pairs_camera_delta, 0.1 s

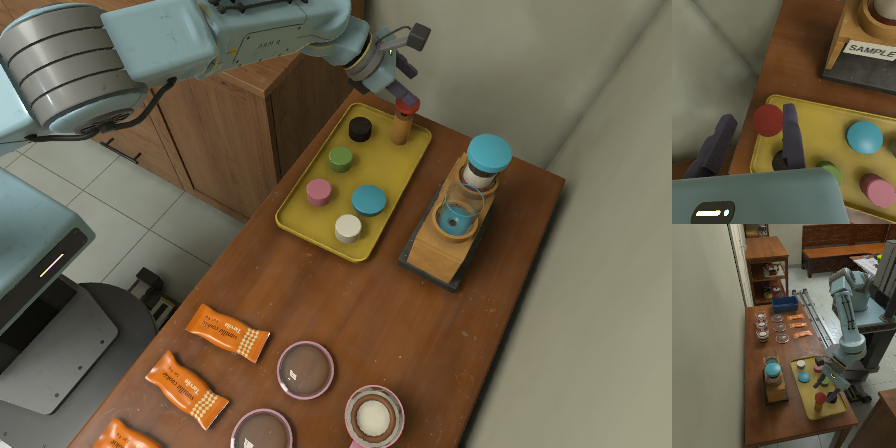R 117 -205 726, 74 41 53, -10 85 -52, 54. Camera 661, 3 -50 -87

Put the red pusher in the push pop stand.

position x=+1 y=+4 z=+7 rotation rx=+0.4 ry=-0.1 rz=+0.1
